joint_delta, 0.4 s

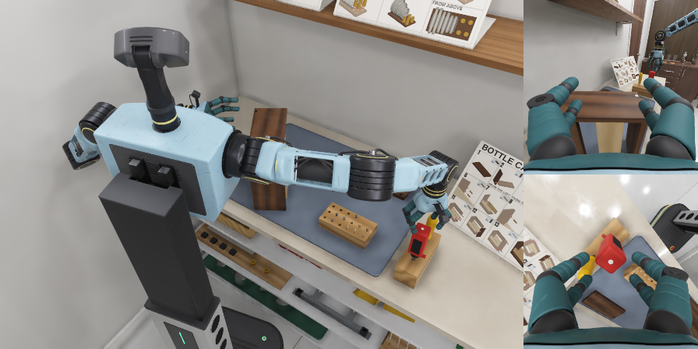R joints 37 112 -72 91 -70 59 35, 262 -634 254, 0 0 -100, -51 86 0, 55, tips 19 -36 131, 19 36 131, -19 36 131, -19 -36 131. L joints 4 47 -28 124 -62 31 -162, 413 24 383, 30 -95 -1, -95 -30 0, 87, tips 19 52 131, 19 -51 131, -19 -52 131, -19 51 131. Torso joints 925. Base. Camera -631 -593 1291, 63 32 -71, 38 -92 -8

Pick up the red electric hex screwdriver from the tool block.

R494484486491498479502501t500500500i500500500m500500500r500500500 L501500499499499500501499t500500500i500500500m500500500r500501500 B500500500
